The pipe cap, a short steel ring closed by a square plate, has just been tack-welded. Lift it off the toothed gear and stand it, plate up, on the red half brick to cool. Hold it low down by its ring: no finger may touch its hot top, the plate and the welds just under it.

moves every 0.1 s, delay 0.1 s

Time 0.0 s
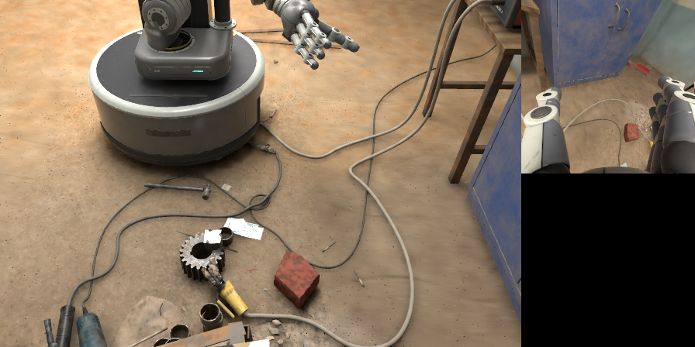C544 R550651517568529433440469426152t500408676i530590678m500590678r470590678e436561585

hold
Ri500503499r500503499
Ri500513494r500513494
Ri500520490r500520490
Ri500527483r500527483
Ri500521485r500521485
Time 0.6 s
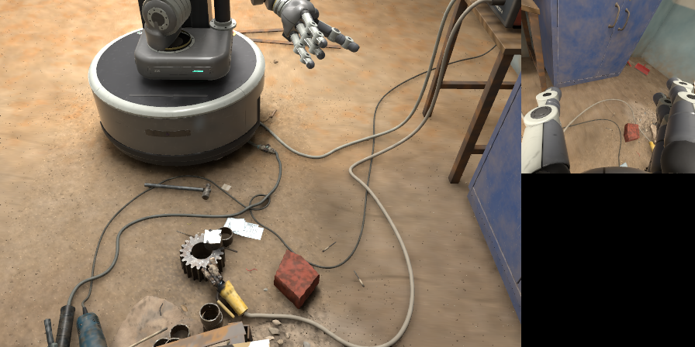C544 R550651517568529433440469426152t500408676i530606671m500590678r470606671e436561585

Ri500513490r500513490
Ri500507494r500507494
hold
Rt500501500m500499500
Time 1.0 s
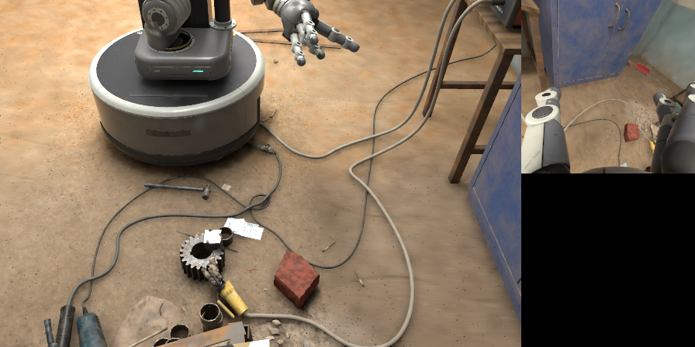C544 R550651517568529433440469426152t500407676i530624658m500590678r470624658e436561585

R498502499501501500500t500509500m500491500
R495504497502503501500t500512500m500488500
R491509494504505501500t500511499m500489499
R487513490506508501500t500509499m500490499
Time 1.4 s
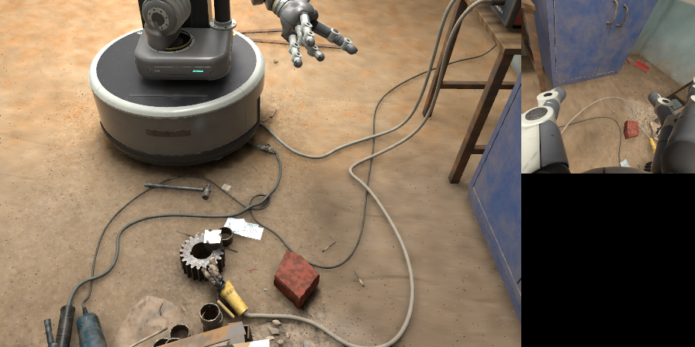C544 R548652516566531431438471427139t500417677i530625657m500579679r470625657e436561585

R481518486508511502500t500507500m500489500
R477523484510513502500t500507500m500488500
R475526482511514501500t500507500m500488500
R474527481510515501500t500507500m500488500
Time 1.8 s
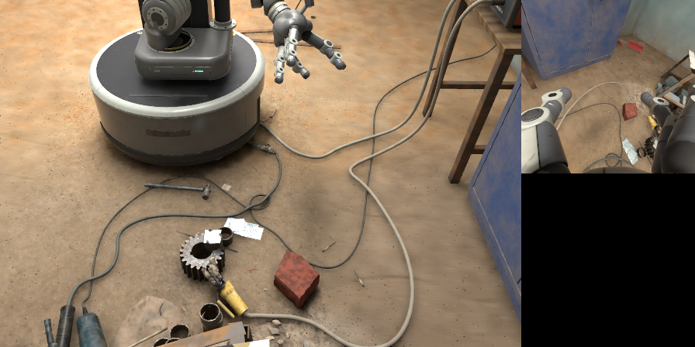C544 R539661510553542426427479435116t500426676i530625657m500565678r470625657e438561584

R473528480510515501500t500508500m500488500
R472530480510515501500t500508499m500495500
R471531479510515501500t500509500m500495500
R469532478510515500500t500509500m500496500
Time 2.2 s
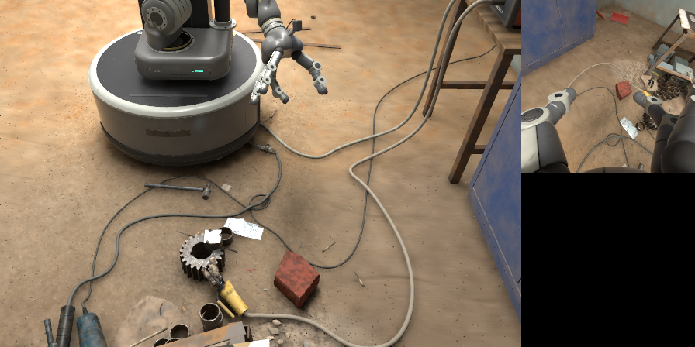C544 R526675501535554424414487451096t500435676i530625657m500554678r470625657e444561581

R469533478509515499500t500510500
R469534478508514499500t500499500
R469534478507513500500t500506500i500497503m500486499r500497503
R469534478507513499500t500501500i500500501m500499500r500500501
